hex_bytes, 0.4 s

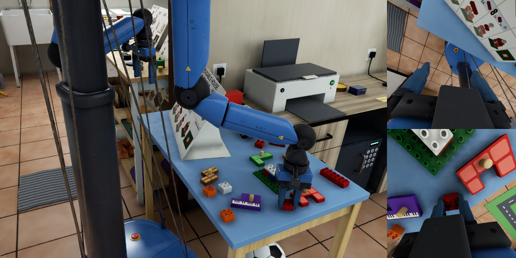R 302 612 735, 0 100 0, 99 0 -12, 31. L -183 384 1204, 0 100 0, 67 0 -74, 94. Base. Camera 631, 1 45 89, 100 -3 0

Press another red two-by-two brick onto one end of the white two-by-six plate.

9A57AC5C27FD805614FE4800800800800800800000800800800
